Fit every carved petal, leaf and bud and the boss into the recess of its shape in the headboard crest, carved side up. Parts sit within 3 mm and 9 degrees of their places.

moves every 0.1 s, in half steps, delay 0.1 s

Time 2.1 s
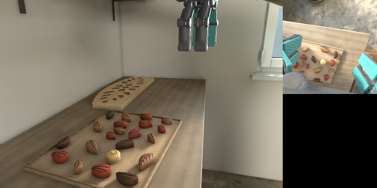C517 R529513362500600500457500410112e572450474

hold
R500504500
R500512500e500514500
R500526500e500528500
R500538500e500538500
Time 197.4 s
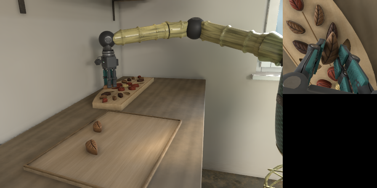C517 R456573534501600499448501586031e573502555

R485516542
R493508515
R497500503
hold
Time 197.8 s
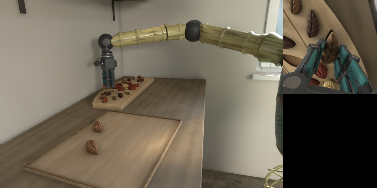C517 R453576542500600500450500587031e572505555

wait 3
R500498497
R499498496
hold
hold
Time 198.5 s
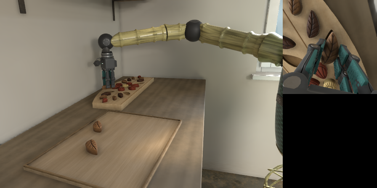C517 R453576542500600500450500587031e572505554

R501498499
hold
R501504499
R501516499
R503524497
R501524499
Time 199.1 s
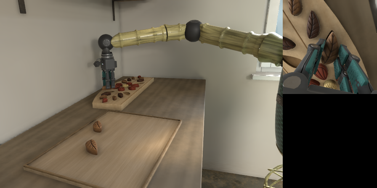C517 R453577542500600500450500587031e572506555

R500518500
R499510499
R500504497
R503502497
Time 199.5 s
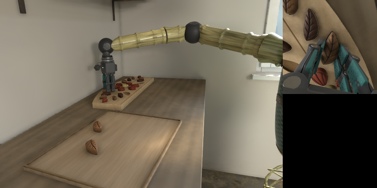C517 R453581542500600500450500587031e571508555

R504502499
R501500504
R500502503
R499506499
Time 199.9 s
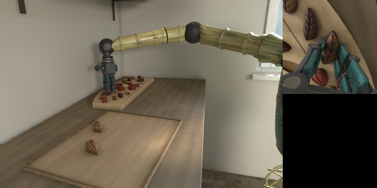C517 R453582542500600500450500587031e572508555

hold
hold
R501500499500500500510
R501500499500500500506
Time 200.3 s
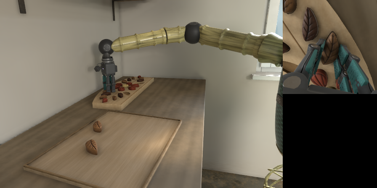C517 R453583542500600500450500587031e571508555

hold
hold
R499498499
R499482499
